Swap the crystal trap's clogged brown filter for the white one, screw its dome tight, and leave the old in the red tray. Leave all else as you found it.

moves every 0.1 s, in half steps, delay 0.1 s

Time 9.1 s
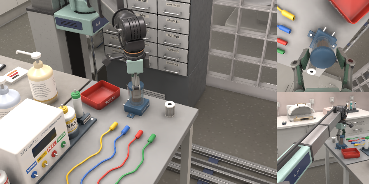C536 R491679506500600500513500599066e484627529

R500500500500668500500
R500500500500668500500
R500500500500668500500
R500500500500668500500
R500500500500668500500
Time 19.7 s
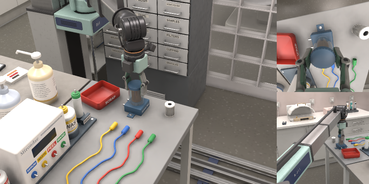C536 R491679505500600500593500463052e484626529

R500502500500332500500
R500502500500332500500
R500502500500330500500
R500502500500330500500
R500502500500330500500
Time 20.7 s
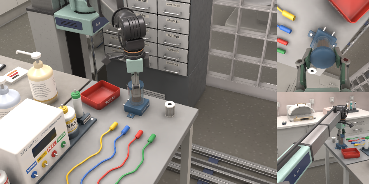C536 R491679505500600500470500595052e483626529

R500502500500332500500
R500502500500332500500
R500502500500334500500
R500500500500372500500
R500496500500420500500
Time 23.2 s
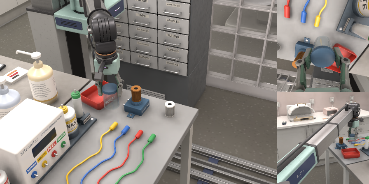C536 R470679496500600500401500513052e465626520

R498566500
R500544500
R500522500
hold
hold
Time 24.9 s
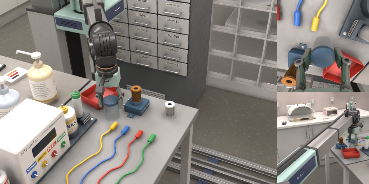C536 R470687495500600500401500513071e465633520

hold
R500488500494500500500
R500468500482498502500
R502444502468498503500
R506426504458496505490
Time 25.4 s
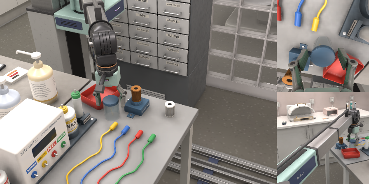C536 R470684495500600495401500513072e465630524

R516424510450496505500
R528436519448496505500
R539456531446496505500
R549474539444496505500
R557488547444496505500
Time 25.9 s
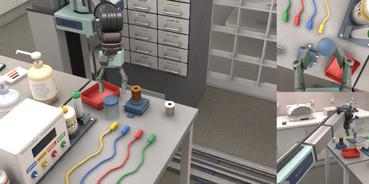C536 R474672498497593463401501510062e470625546

R561494551444496505500
R565498553446496505500
R565498555446496505500
R559498549450496505500
R551500543456496503500
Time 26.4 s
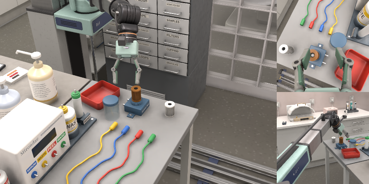C536 R486671508495573432400500508062e480635572

R537500531470496501500
R522500518482498502500
hold
hold
hold
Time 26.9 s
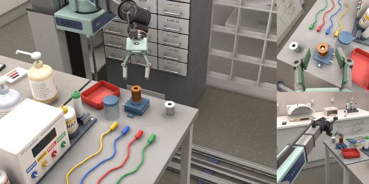C536 R492671513495560420400500506062e484640581

hold
R498522486
R499546470
R497566454
R497570448
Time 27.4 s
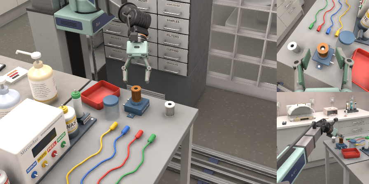C536 R492676510495560420400500506062e484644578

R497556456
R497538466
R498520480
hold
hold
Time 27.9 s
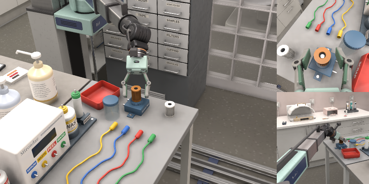C536 R491684503495560420400500506062e484651571

R500502500500498500460
R500500500500498500460
R500500500500500500460
R500500500500500500460
R500500500500500500468
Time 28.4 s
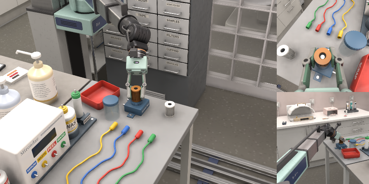C536 R491684503495560420400500505032e484651571

hold
R500498500
R500488500
R500472500
R500448500
R496430502
R480424510500502500500
R455424523500506500500
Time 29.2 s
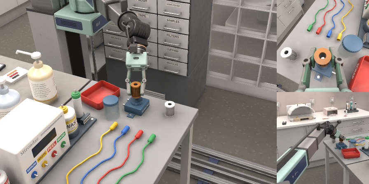C536 R491677503496560420400500505032e483643572

R417444538500510500500
R391468552500514500500
R373492557500516500500
R367502561500516500500
R373522559500516500500
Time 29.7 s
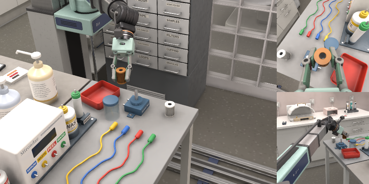C536 R474668511490560421401500513032e469638581

R389540552500514500500
R421560536
R456566521
R482552510
R494530504
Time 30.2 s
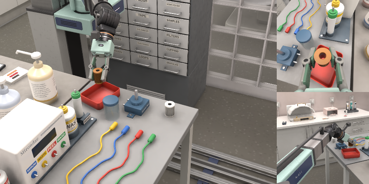C536 R456677519485560422402500519032e458646588

hold
hold
hold
hold
R502526500
R504552500
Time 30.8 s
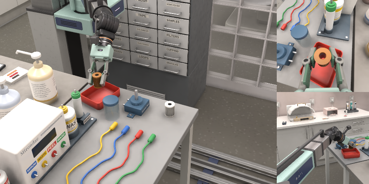C536 R456680520484560422402500520032e458648588

R504572500
R502572500
R500556502
R500540502
R500522500
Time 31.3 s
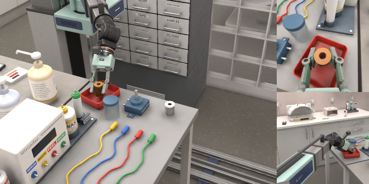C536 R456692519484560422402500520032e458658588

R500512500
hold
hold
R500502500500500500518
hold
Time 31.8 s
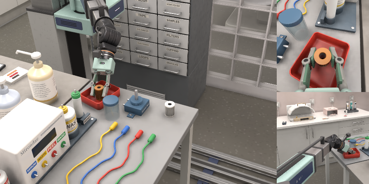C536 R456694520484560422402500520033e458659588

hold
hold
R500494502
R502468510
R506436520500500500512
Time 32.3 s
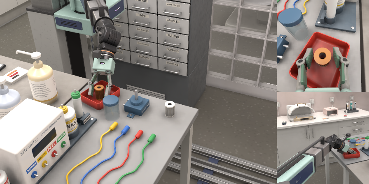C536 R456693520484560422402500520050e458658588

R519404526
R539388525500498500500
R574402508500492500500
R606430486498488500500
R631460465498486500500
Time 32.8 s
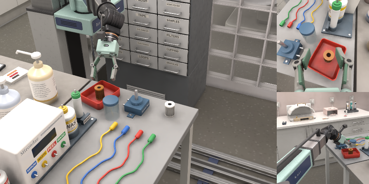C536 R466675523487560421401500517062e465643591

R643482453498484500500
R647492449498484500500
R649498447498482500500
R649500447498482500500
R647502447498482500500
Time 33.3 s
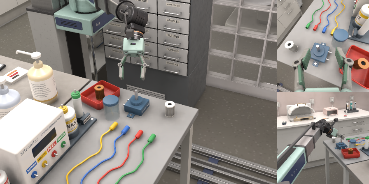C536 R494673513495559420400500506062e486642581

R645512447498482500500
R635526451498484500500
R605546462498488500500
R569558475
R534548489
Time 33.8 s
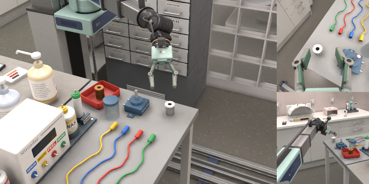C536 R517678505502558419400500497062e503647572

R514530496500498500500
hold
R502504500500498500500
R500500500
hold
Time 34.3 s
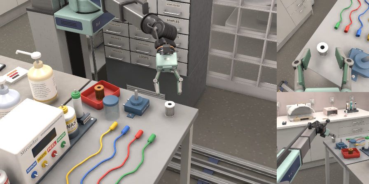C536 R519682504503558419400500496062e505650572

R500502498
R500522486
R503544470
R503562454
R503568446
R503556452
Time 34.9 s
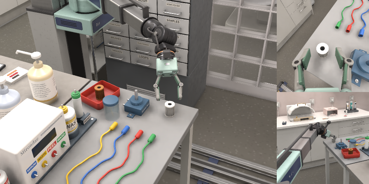C536 R520688499503558419400500496062e505657566

R501538464
R502520480
R500508490
hold
R500502498500500500460
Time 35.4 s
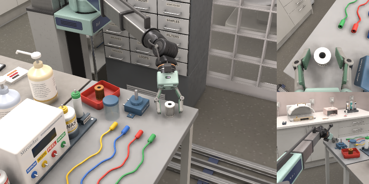C536 R520694494503558419400500496062e506661562

R500500500500500500460
R500500500500500500460
R500500500500500500460
R500500500500500500490
R500500500500500500490
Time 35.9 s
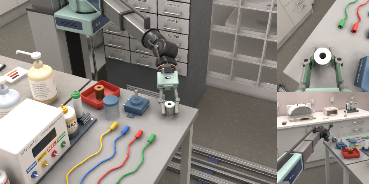C536 R520694494503558419400500496031e506661562

R500494500500500500490
R500466500
R500432500
R492394504
R480374508500502500500
R446384519500506500500
